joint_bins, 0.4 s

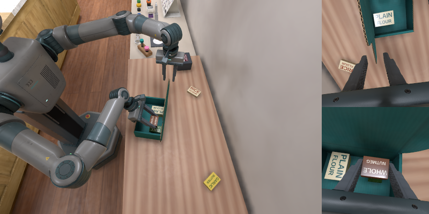R joints 88 23 -90 107 -128 87 85, 700 -48 104, 59 0 -81, 0 -100 0, 61. L joints 101 19 -82 59 -87 104 -49, 752 156 245, 2 0 -100, -100 1 -2, 39. Torso joints 638. Base. Camera 791 -406 878, -7 51 -86, 99 15 0

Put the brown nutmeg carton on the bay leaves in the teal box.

113 128 120 121 111 117 129 114 128 128 128 129 128 128 128 78 128 128 128 128
